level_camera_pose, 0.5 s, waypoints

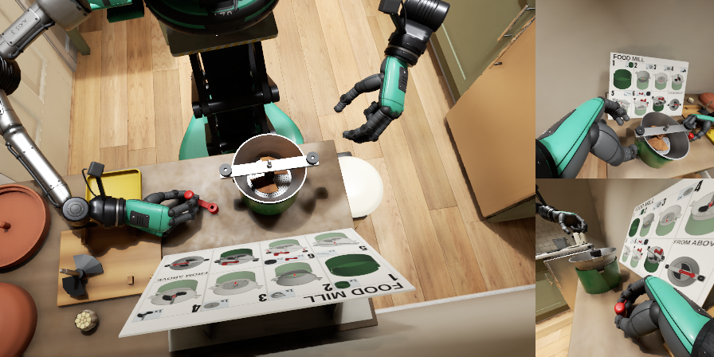R -180 773 248, 56 62 55, 80 -21 -57, 18, tips 16 31 124, 24 64 126, 7 63 125, -10 43 56, -22 41 51. L 149 596 346, -69 70 -19, -26 0 96, 44, tips 15 -17 124, 23 -76 125, 6 -76 125, -10 -40 67, -22 -39 59. Base. Camera 800, 0 93 36, 100 0 0
R455693312556562555580479443018t500500500i500500500m500500500r500500500l500500500 L537649336431570481474500596044t500500500i500500500m500500500r500500500l500500500 B500500500

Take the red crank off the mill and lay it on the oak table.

R455691312556562555580479443037t500489500i500511499m500512500r500499504l500500503 L537649336432572484479502598044i500500501m500499500
